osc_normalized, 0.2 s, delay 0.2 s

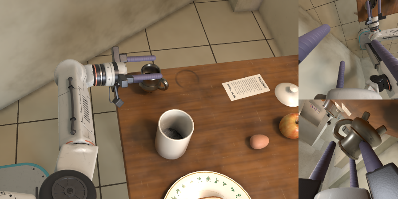R 676 214 103, 98 8 -17, -17 -1 -99, 63. L 589 400 464, 0 0 -100, 0 -100 0, 116. Camera 513 -356 861, 15 52 -84, 98 -18 6

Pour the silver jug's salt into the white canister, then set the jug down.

[0.005, 0.002, -0.046, 0.000, 0.000, 0.000, 0.59, 0.000, 0.000, 0.000, 0.000, 0.000, 0.000, -1.00]
